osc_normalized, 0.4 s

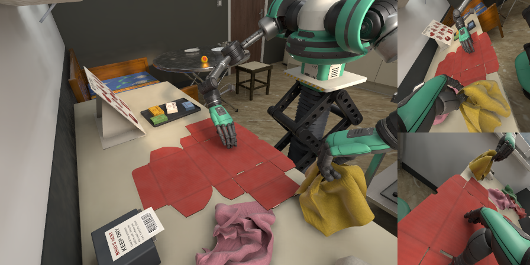R 463 87 816, 1 2 -100, -20 98 2, 96, tips 15 -12 123, 21 106 124, 2 103 126, -13 107 122, -28 104 102. L 350 484 945, 0 -1 -100, -57 82 0, 0, tips 20 -62 119, 20 -75 127, 4 -41 121, -12 -52 122, -28 -54 109. Base. Camera 717 743 1298, -18 -82 -54, -96 26 -8

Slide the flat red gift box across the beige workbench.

[-0.112, -0.057, 0.005, -0.003, -0.002, 0.017, -1.00, 0.000, 0.000, 0.000, 0.000, 0.000, 0.000, 0.009, 0.016, 0.004, 0.000, 0.000, 0.000, 0.000, 0.000, 0.000, 0.075, -0.013, 0.030, 0.000, 0.000, 0.000, 1.00, 0.000, 0.000, 0.000, 0.000, 0.000, 0.000, 0.000, 0.000, 0.000, 0.000, 0.000, 0.000, 0.000, 0.000, 0.000, 0.000, 0.000, 0.000]
